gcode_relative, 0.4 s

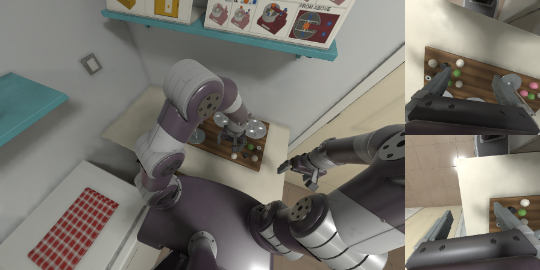R 289 -297 203, 0 0 -100, 0 100 0, 94. L 350 -10 195, 0 0 -100, 0 100 0, 94. Base. Head 18 57. Camera 8 20 783, 51 16 -84, 30 -95 0

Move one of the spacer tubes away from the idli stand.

T1 G91 G1 X0.2 Y-0.2 Z-8.9
T2 G91 G1 X0.3 Y-0.1 Z-8.7
